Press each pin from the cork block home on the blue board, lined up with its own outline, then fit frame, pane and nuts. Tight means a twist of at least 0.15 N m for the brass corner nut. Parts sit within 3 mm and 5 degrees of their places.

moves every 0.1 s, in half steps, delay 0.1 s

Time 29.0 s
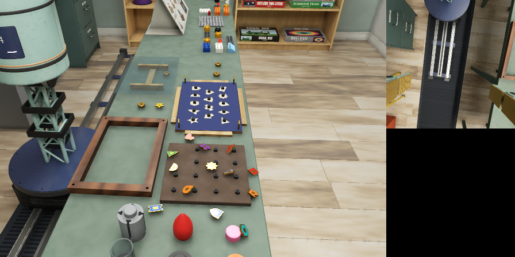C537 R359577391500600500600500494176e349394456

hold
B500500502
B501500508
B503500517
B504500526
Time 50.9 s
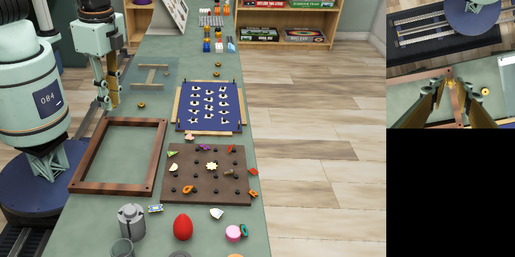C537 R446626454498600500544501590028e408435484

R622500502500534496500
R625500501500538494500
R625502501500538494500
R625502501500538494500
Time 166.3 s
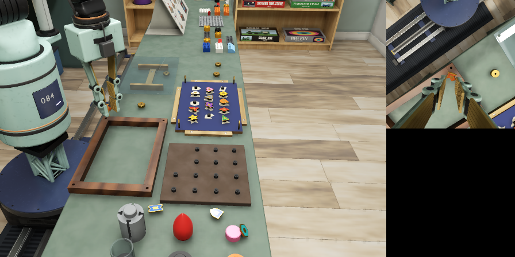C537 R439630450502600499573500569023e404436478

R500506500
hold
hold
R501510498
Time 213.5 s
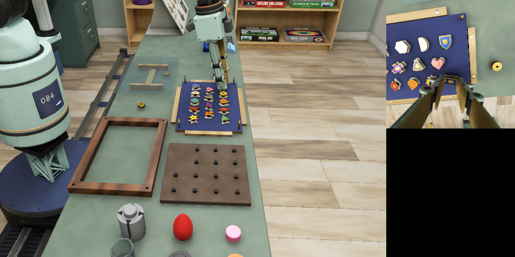C537 R528637503521598493531500595031e448455516

R501518498
R499522497
hold
hold
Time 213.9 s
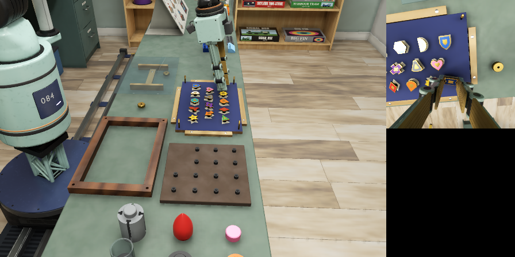C537 R528638503521597493531500595031e448455516

R500508500
R500504500499500502510
R498502499500500500506
hold
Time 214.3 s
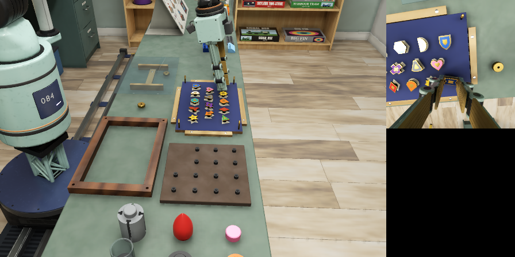C537 R528638503521598493531500595041e448456516

hold
R500496500
R500480500
R497464497
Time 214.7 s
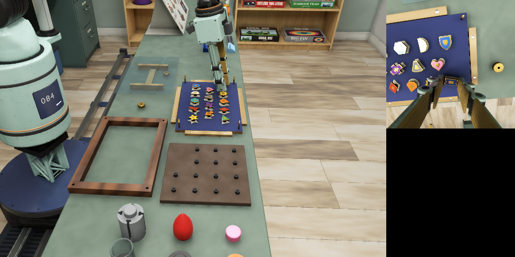C537 R528637503521598493531500595037e447454516

R476452480501506503500
R452452459505516504496
R430466439507524503500
R416488425507530503500
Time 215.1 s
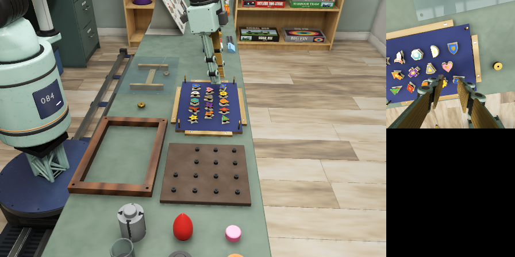C537 R519627495519598494541498591033e437447512

R407502420507534505500
R406500419509536506500
R406502419508540507500
R406502419508542507500
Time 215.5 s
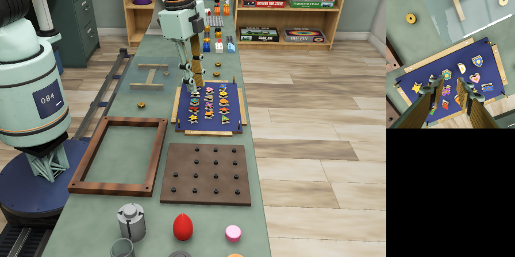C537 R498627477516599496564493577033e428442500

R407502421505542509500
R406502419505542509500
R405502421505544509500
R404502418504544510500
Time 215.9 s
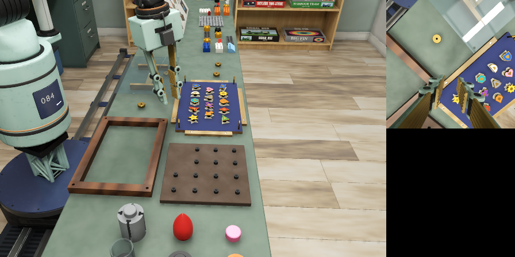C537 R478627460512599498585491552033e418439488

R406502419504544510500
R406502419503544510500
R406502419503540510500
R407502420500538511500
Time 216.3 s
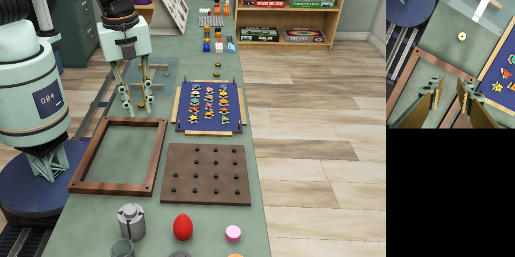C537 R458627442507600500597493523033e408438476

R406502419500536511500
R406502423500532511500
R417506428499526508500
R431510440499520508500
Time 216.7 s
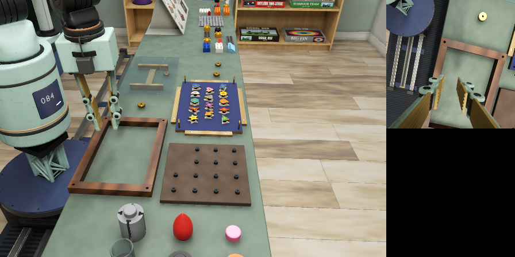C537 R439627425503600501600497499033e399438465

R453518462497512507500
R478524480
R492516493
hold
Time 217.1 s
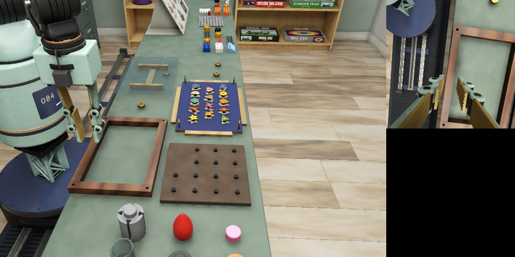C537 R432631419501600501600499493033e398441460

hold
hold
R500516500
R500530500
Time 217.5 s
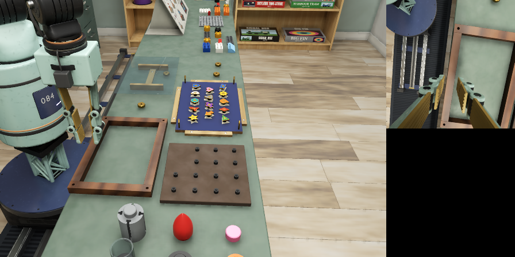C537 R432632420500600500600500493033e399441459

R501540498
R500536500
R500530500
R499520502
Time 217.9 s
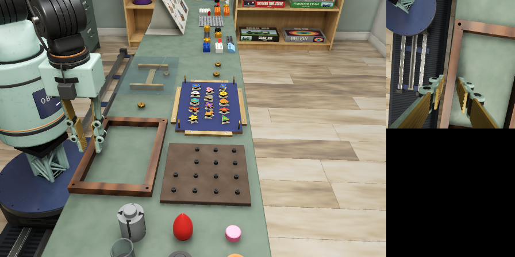C537 R432640419500600500600500493033e403446454

R500508500
hold
hold
R500500500500500500467
hold
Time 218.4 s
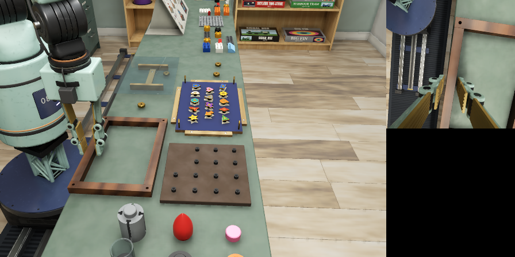C537 R432641419500600500600500493033e404447453

hold
hold
hold
hold
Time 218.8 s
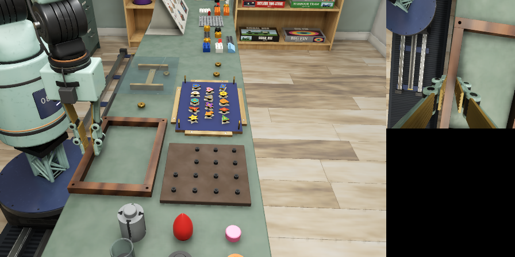C537 R432641419500600500600500493021e404447453

R500496500
R500488500
R500478500
R500466500
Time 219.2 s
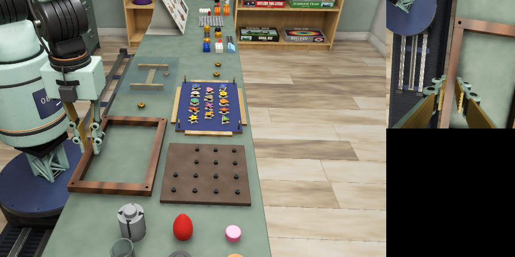C537 R432639419499600500600501493021e403446455

R500462500
R500468500
R500480500
hold
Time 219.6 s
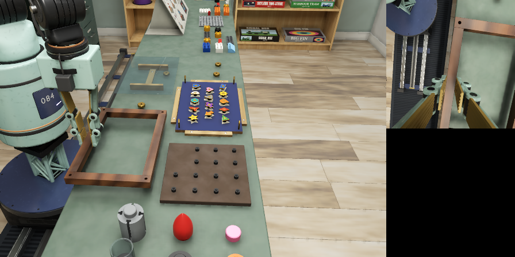C537 R432632420499600500600501493021e399442459

hold
hold
hold
R503480503
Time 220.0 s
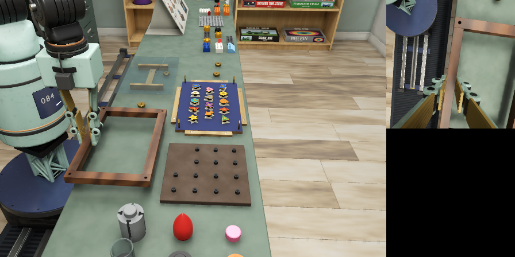C537 R432632419499600500600501493021e399442459

R513462512
R535462536
R562478560
R578490575501500498500
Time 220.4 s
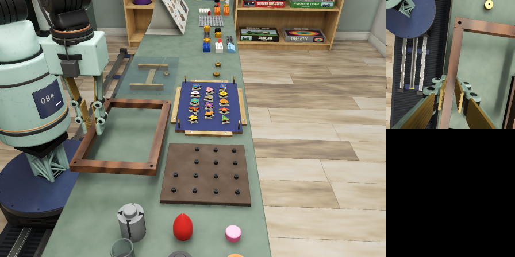C537 R440626427499600499600501493021e400438468

R583496579
R584498581
R584498581504498495500
R582498580
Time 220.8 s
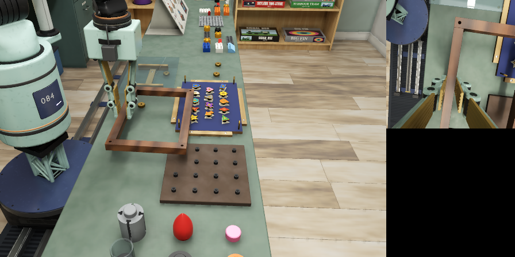C537 R457625444498600498600502494021e411438480

R581500582
R583500583
R586500582505498493500
R584500581
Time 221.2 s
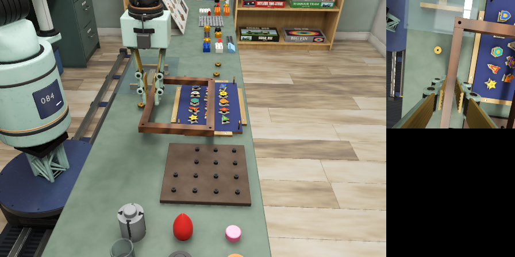C537 R475625462498600498600502494021e421440490

R580500580
R573504570
R561510557
R537516537
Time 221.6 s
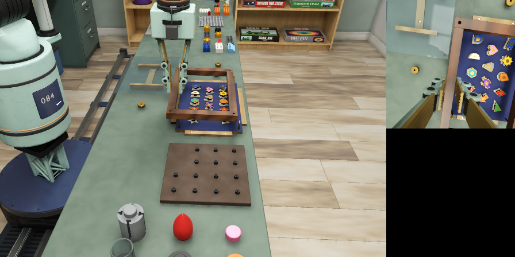C537 R491626477499600499600501495021e430444499

R517518518
R505512504
hold
hold
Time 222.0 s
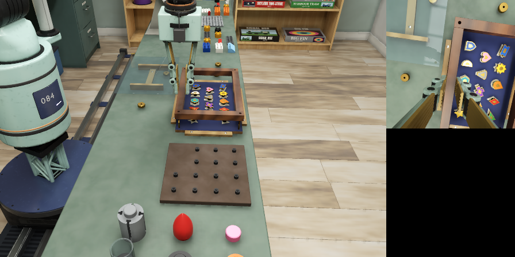C537 R493629480500600500600500495021e432445499

hold
hold
R500504500
R502508501
R502510501
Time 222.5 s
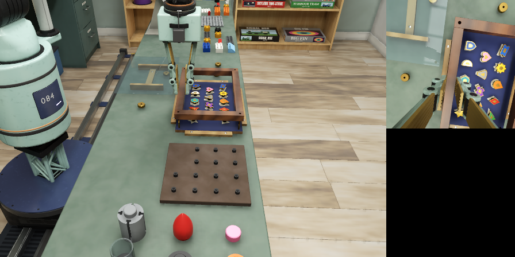C537 R493630480500600500600500495021e433446499

R500510500
R500510500
R500510500
R500510500
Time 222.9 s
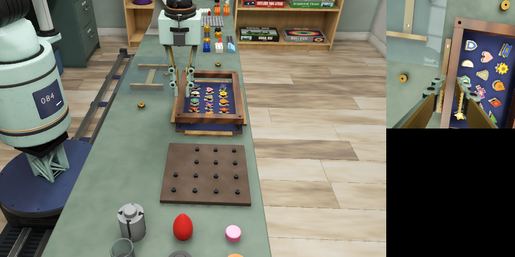C537 R493632480500600500600500495021e434447498

R500510500
R500510500
R500508500
R500508500
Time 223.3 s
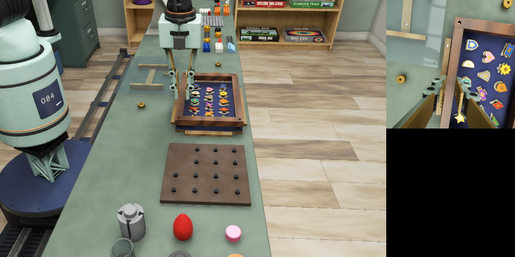C537 R493635480500600500600500495021e436449498

R500508500
R500510500
R500510500
R500510500
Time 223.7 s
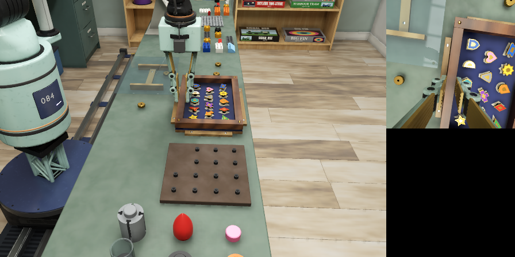C537 R493637480500600500600500495021e438450497

hold
hold
hold
hold
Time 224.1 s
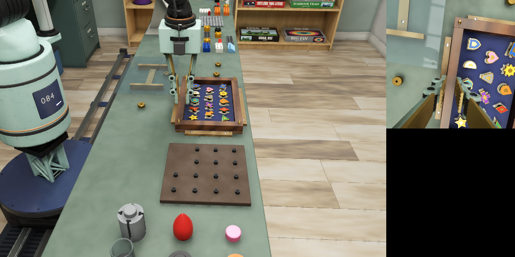C537 R493639480500600500600500495021e438450497

hold
R501500498499500502510
R500500500499500502505
R500500500
hold
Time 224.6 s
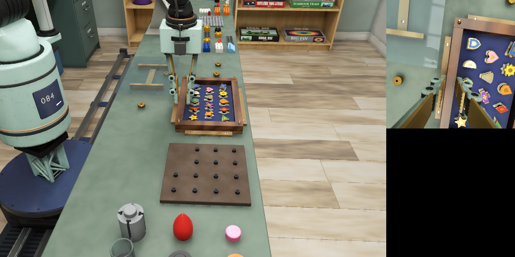C537 R493639480499600500600501495030e439451497

R500498500
R500488500
R500474500
R500456500
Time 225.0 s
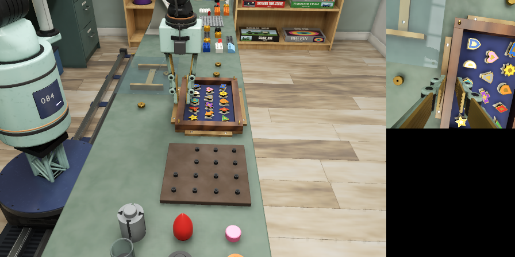C537 R493637480499600500600501495026e437449498

R500444500
R500434500
R500434500500500500510
R500446500
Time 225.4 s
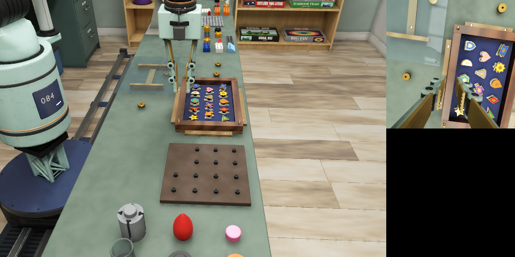C537 R493624480500600500600500495026e427442501

R502466501
R502486501
hold
hold
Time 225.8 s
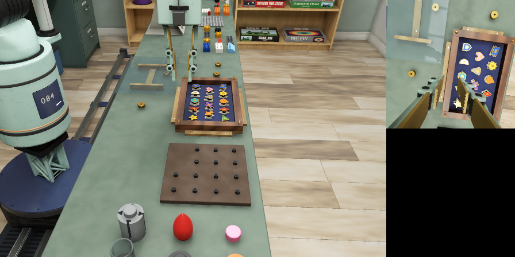C537 R493617480500600500600500495036e424439502

R498500499
hold
hold
hold
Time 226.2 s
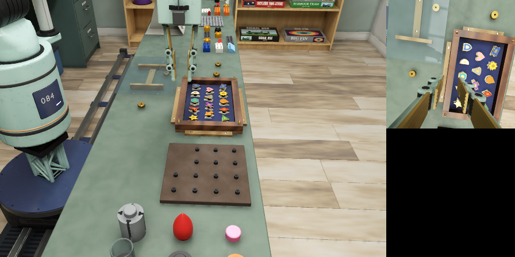C537 R493617480500600500600500495036e424439502

B501499502
B502496506
B503490513
B506485521
B508479528
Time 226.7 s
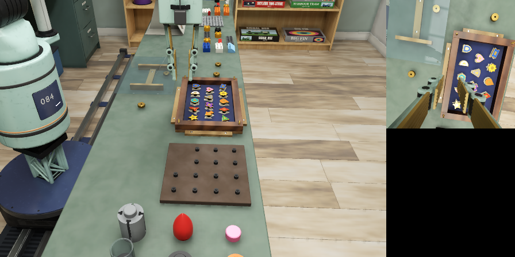C537 R495617482500600500600500498036e425439501

B509474535
B511469541
B511463547
B511458552
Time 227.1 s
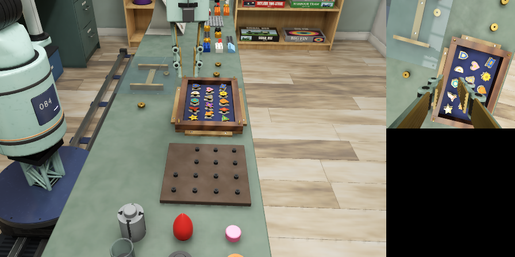C537 R498617488499600499599501511036e427440499

B511452557
B509447561
B508443566
B506439569
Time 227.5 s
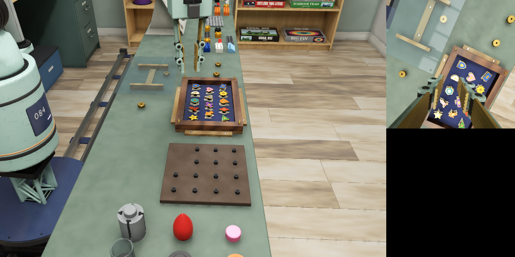C537 R499617495500600499596501529036e427439493

B502435572
B499432574
B495431575
B490431576
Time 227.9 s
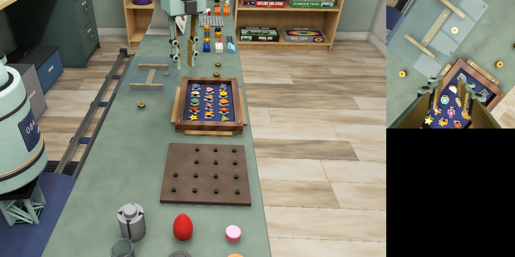C537 R492617503500600498587501549036e422440485

B487432576
B484433575
B480436573
B477440571
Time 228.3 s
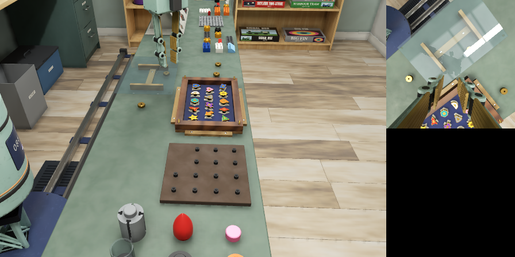C537 R477617509500600499573501568036e412440475

B475444569
B474449566
B473454562
B473460557
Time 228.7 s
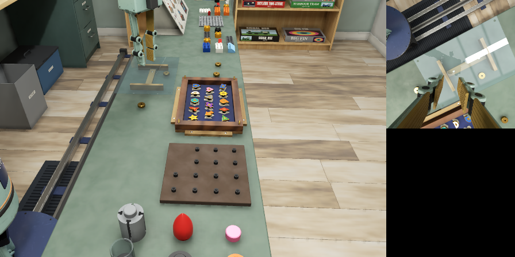C537 R456617512501600499558501581036e400440466

R500500500 B475465552
B477470546
B479475540
B482480534
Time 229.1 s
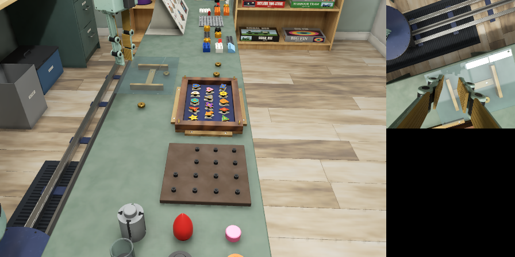C537 R439617512501600499546500589036e390440458

B485485528
B489489521
B493493514
B496497506
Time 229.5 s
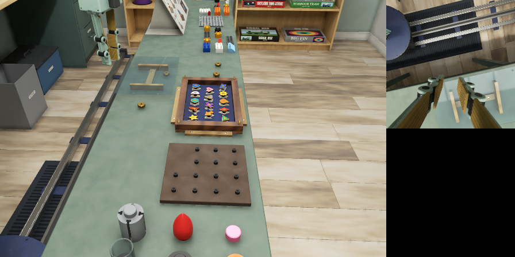C537 R430617512501600499540500592036e385439455

hold
hold
hold
hold
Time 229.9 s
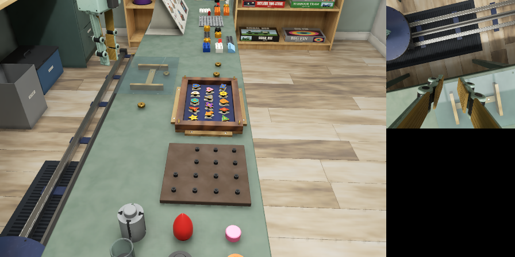C537 R429617512500600500540500592036e385439455

R499506504499474493485
R499512508497446486500
R497514507494436483500
R500512506494436483500
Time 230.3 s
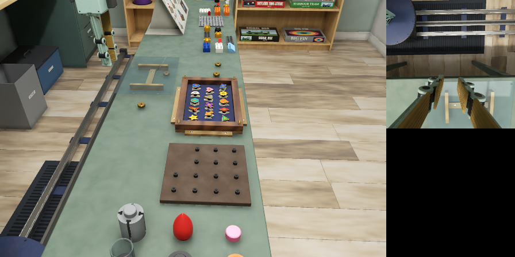C537 R429619513508600499508500600023e382440457

R497510507492438484500
R500508506490438483500
R500510506488438482500
R498510506485438483500
